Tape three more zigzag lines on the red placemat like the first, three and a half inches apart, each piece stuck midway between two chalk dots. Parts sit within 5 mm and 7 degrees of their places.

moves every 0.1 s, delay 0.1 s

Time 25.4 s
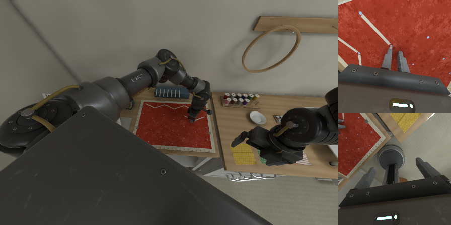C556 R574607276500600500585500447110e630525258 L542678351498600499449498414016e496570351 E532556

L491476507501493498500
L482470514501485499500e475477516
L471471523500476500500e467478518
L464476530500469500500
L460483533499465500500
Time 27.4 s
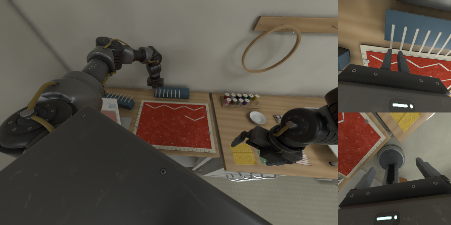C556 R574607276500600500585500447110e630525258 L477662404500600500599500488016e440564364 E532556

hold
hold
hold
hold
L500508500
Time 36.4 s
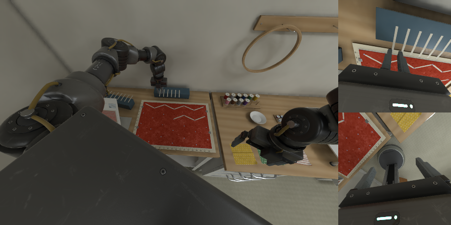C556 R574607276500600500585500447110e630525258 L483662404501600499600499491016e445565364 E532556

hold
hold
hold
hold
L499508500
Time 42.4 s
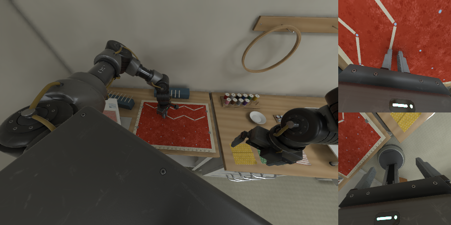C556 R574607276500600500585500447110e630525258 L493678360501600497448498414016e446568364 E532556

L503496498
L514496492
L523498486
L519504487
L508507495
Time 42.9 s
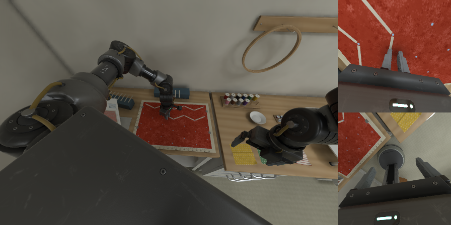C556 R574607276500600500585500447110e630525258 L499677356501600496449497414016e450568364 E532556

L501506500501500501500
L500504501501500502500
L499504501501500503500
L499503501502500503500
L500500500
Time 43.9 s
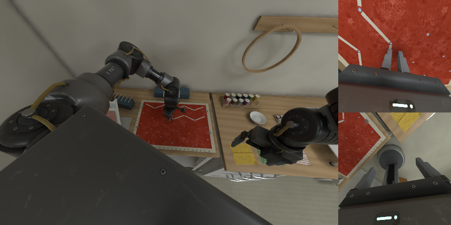C556 R574607276500600500585500447110e631525258 L503677353497600499449497414016e458569363 E532556

L500506499
L499504500499500499500
hold
hold
hold
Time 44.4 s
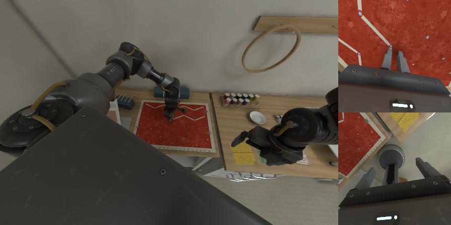C556 R574607276500600500585500447110e630525258 L504678353498600499449498414016e459569363 E532556

L500495500501500499500
L498486501501499498500
L490475506501493498500
L478470512501485499500
L464471520500476500500
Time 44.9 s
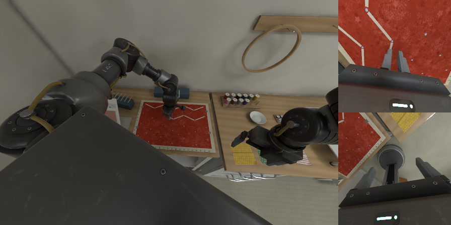C556 R574607276500600500585500447110e630525258 L501671354500600500454500411016e455566364 E532556

L454476527500468500500e448480500
L448482531500464500500
L446486532500463500500
L446490531499463500500
L447492530500464500500
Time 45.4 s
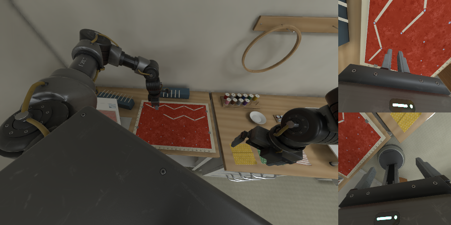C556 R574607276500600500585500447110e630525258 L477661369500600500510500400016e429558363 E532556

L447494531500464500500e459495487
L447496531500464500500e466495488
L448498531500464500500
L447500531500463501500
L447502531500463501500
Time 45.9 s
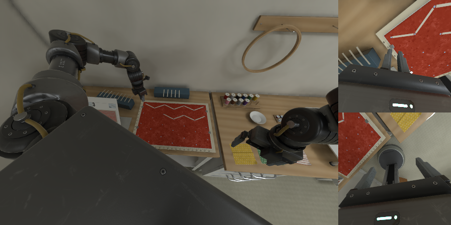C556 R574607276500600500585500447110e630525258 L453658383501600500563500422016e409555357 E532556

L448505530500464500500
L457509524501471500500
L468512518501479501500
L482510511500488501500
L493507505500495500500
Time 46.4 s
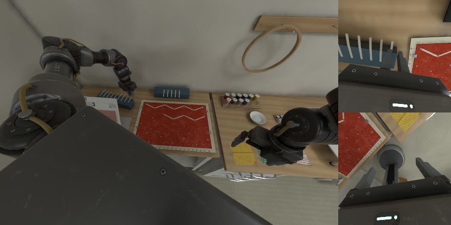C556 R574607276500600500585500447110e631525258 L429662397500600500595500469016e402559353 E532556

hold
hold
hold
hold
hold
L500507500500499500500
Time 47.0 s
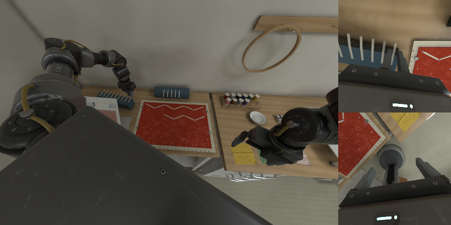C556 R574607276500600500585500447110e630525258 L428663398500600500596500471016e403560353 E532556

L500513500500498500497
L500514500
L500509501e505502502
L500504500500500500497
hold
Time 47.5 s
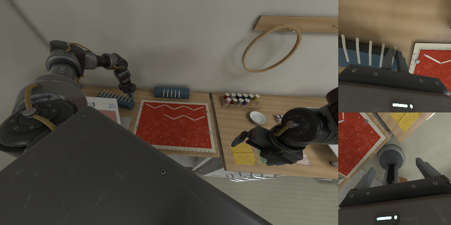C556 R574607276500600500585500447110e630525258 L428668398500600500596500473013e405562354 E532556

L500500500501500500497
hold
L501499500500500500500
hold
L500492500
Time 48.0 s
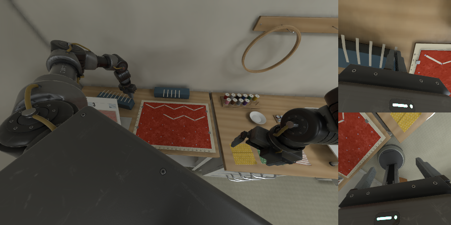C556 R574607276500600500585500447110e630525258 L428669398500600500596500473006e405562354 E532556

L501485499500501500500
L508479495500504500500
L517478488500508500500
L531481480500514500500
L543486473500519500500
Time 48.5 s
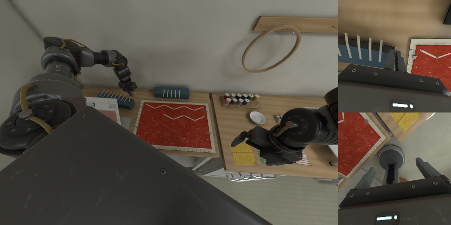C556 R574607276500600500585500447110e630525258 L431662396500600500595500468006e402559353 E532556

L550493470500521500500e515494509
L551497469500522500500
L551501469499523500500
L550504469499523500500
L550508469500522500500
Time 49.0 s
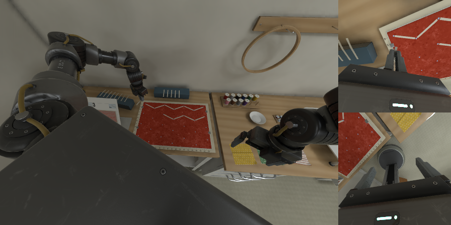C556 R574608276500600500585500447110e630525258 L455658381500600501577501436006e409557357 E532556

L549512469500522500500e538507513
L549516469500522500500e545509513
L546521472499520500500
L535524478499515500500
L522524486500510500500
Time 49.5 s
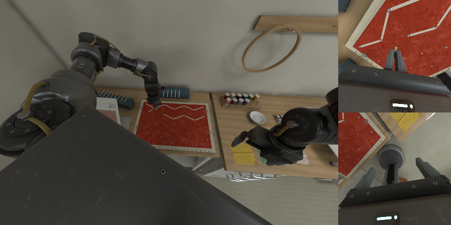C556 R574607276500600500585500447110e630525258 L480664366500600501547501412006e429561363 E532556

L509518493
L503510498500502499500
hold
hold
hold
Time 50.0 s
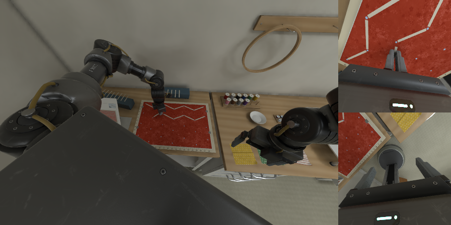C556 R574607276500600500585500447110e630525258 L486672362500600500538500408006e436566363 E532556

L500507500
L499514501
L499515501
L499510500500500500510
hold
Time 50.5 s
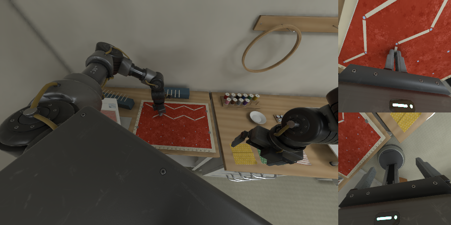C556 R574607276500600500585500447110e630525258 L485676362500600500538500408006e437569363 E532556

hold
hold
L501499500
L502495499500500499500
L504491497500500498500
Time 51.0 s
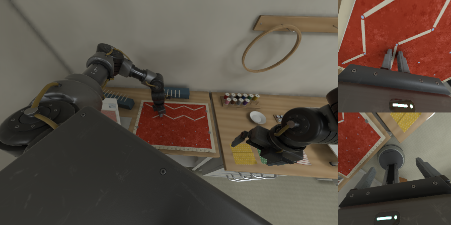C556 R574607276500600500585500447110e630525258 L485677362500600500538500408016e437570363 E532556

L505495495499500498500
L507502493499500498500
L505508494499500498500
L502510497
L500507500499500501500
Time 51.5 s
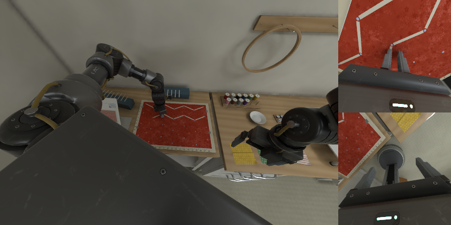C556 R574607276500600500585500447110e630525258 L488676360503600499538498408016e436570363 E532556

L500504500499500502500
L500504500498500503500
L500503500498500504500
hold
hold
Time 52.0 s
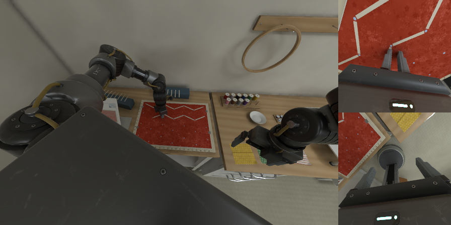C556 R574607276500600500585500447110e630525258 L488677360499600497538498408017e440571363 E532556

L499499500e501495501
L496495499e496493501
L485495494
L475498490
L479504491
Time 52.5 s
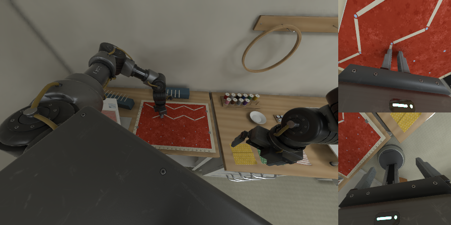C556 R574607276500600500585500447110e630525258 L485676359498600497538498408016e438569363 E532556

L491508496
L499506500500500499500
L501503501501500498500
L501503501501500497500
L501502501501500496500
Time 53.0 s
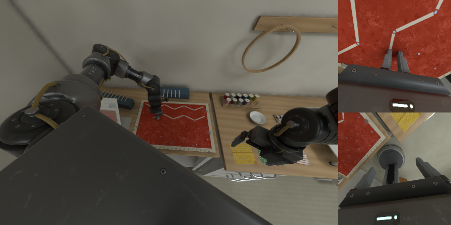C555 R574607276500600500585500447110e630525258 L480678357500600498538498408016e432570362 E532556

L500499500
L499496500
L493496497
L488498495
L489503495
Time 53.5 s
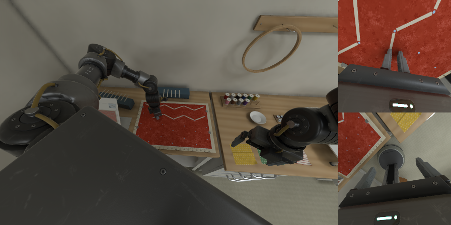C556 R574607276500600500585500447110e630525258 L479676356503600499538497408016e428569361 E532556

L495506498500500501500
L500506500
hold
L501503500
hold
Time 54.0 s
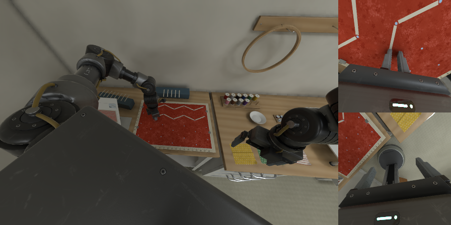C555 R574607276500600500585500447110e630525258 L476678355502600499538498408017e427570361 E532556

hold
L500495500500500500500
L499486502501499502500
L494475511501496502500e495481502
L486470522501493501500e485475500
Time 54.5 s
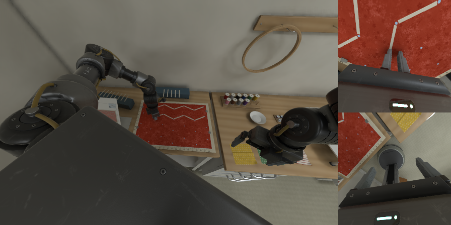C556 R574607276500600500585500447110e630525258 L476675355501600499539499408016e427569361 E532556

L474471536500489500500
L464477545500485500500
L457482550500483500500
L454486549500482500500
L450489546500482500500e475491490
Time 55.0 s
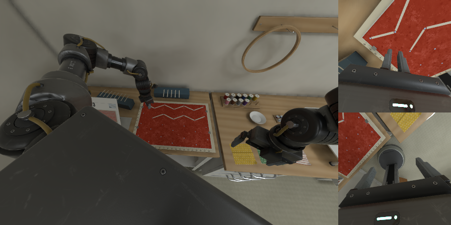C556 R574607276500600500585500447110e630525258 L462663374500600500557500418016e414559359 E532556

L448491543500482500500e480491491
L445493539501481501500
L441495535501481501500
L438498530500481500500
L435500527500481500500
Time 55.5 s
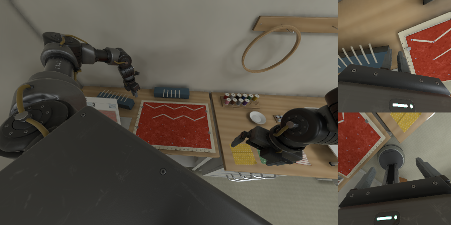C556 R574607276500600500585500447110e630525258 L435659395500600500580500440016e404556354 E532556

L435503522500482501500
L437506518501483501500
L446509513501486501500
L460511508501489500500
L478510504
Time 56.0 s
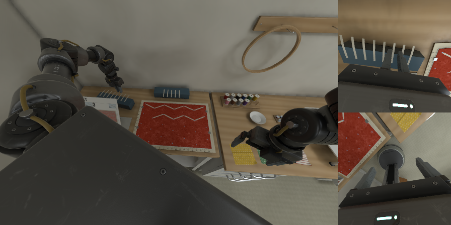C556 R574607276500600500585500447110e630525258 L404661405500600500595500468016e400560352 E532556

L490507501500498501500
hold
hold
hold
hold
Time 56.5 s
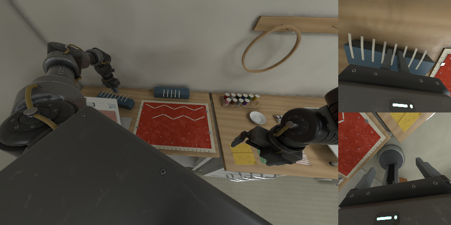C556 R574607276500600500585500447110e630525258 L398664406500600500596500472016e401563352 E532556

hold
L501508500
L501515500501499499497
L501515499
L500509500
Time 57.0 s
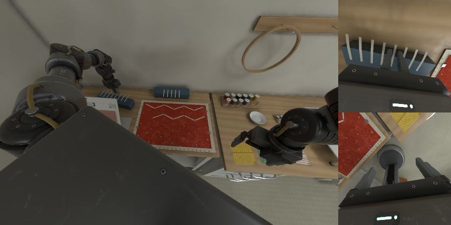C556 R574607276500600500585500447110e630525258 L398667406500600500596500472016e403565352 E532556

L500504500500500500497
hold
L500500499500500501497
Le499496499
hold
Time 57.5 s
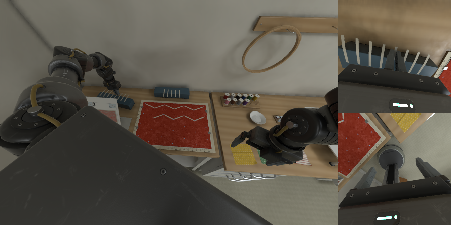C556 R574607276500600500585500447110e630525258 L398669406500600501596500473006e403567352 E532556

L501498499
L501492499
L502485499500501499500
L509479494500508499500
L519478486499515500500
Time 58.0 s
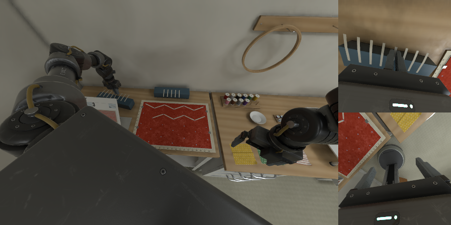C556 R574607276500600500585500447110e630525258 L398666406500600501596500473006e401564352 E532556

L532481477499525500500
L543486470500533500500
L549492467500537500500e489486492
L550496466500537500500
L549499466499537500500
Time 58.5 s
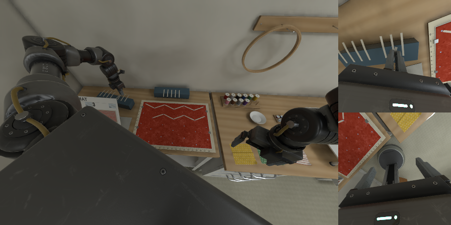C556 R574607276500600500585500447110e630525258 L415658395500600501575500433006e393555347 E532556

L548501467499537500500
L549503467499538499500
L548506466499537499500e518499512
L548508466500537500500
L549510467500537500500
